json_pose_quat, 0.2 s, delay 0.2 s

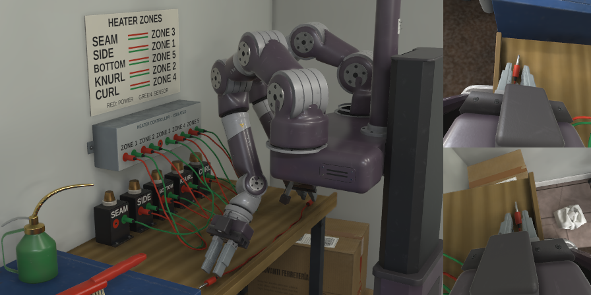R 257 -328 36, 4 -70 -71, -100 -6 1, 23. L 234 252 37, 5 71 -71, 100 -8 -1, 23. Base. Camera -485 1351 680, 52 -82 -26, -85 -53 -1
{"right": {"position": [0.257, -0.328, 0.036], "rotation": [0.262, 0.675, -0.632, 0.276], "gripper": 0.023}, "left": {"position": [0.234, 0.252, 0.037], "rotation": [0.262, -0.681, -0.625, -0.279], "gripper": 0.023}, "base": [0.000, 0.000, 0.000]}

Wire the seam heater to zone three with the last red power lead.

{"right": {"position": [0.257, -0.328, 0.021], "rotation": [0.261, 0.677, -0.631, 0.276]}, "left": {"position": [0.234, 0.252, 0.021], "rotation": [0.260, -0.682, -0.624, -0.279]}}
